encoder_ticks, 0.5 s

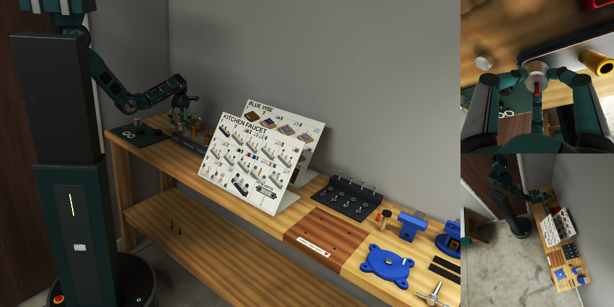R joints 56 27 84 31 -85 132, 400 -367 107, 0 0 -100, -100 5 0, 40, tips 0 -28 152, 23 13 152, -26 15 152. Torso joints 833. Base. Camera -1285 -526 791, 89 -6 -45, -4 -100 5
2679,2351,3007,2398,1082,3551,40,0,-28,152,23,13,152,-26,15,152,833,0,0,2048

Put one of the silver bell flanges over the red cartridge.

2680,2347,2992,2399,1100,3541,41,0,-29,152,24,14,152,-27,15,152,833,0,0,2048
